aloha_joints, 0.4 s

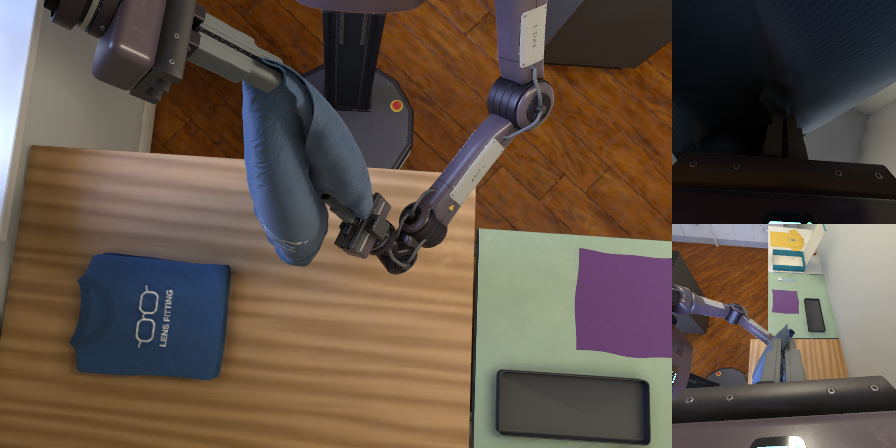R joints 160 34 -117 71 -51 79 -99, 462 -87 1678, 12 77 -63, 99 -1 17, 3. L joints 41 19 -60 65 -6 93 61, 480 -31 1252, -36 -61 71, 91 -40 12, 3. Torso joints 907. Base. Camera 644 -22 2074, -14 0 -99, -5 100 1
[0.721, 0.327, -1.047, 1.127, -0.105, 1.620, 1.065, 0.03, 2.791, 0.598, -2.035, 1.239, -0.890, 1.373, -1.733, 0.02, 0.907, 0.000, 0.000, 0.000]

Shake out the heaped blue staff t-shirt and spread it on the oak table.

[0.708, 0.365, -1.014, 1.146, 0.006, 1.642, 0.934, 0.04, 2.794, 0.607, -2.047, 1.245, -0.888, 1.376, -1.742, 0.00, 0.907, 0.000, 0.000, 0.000]
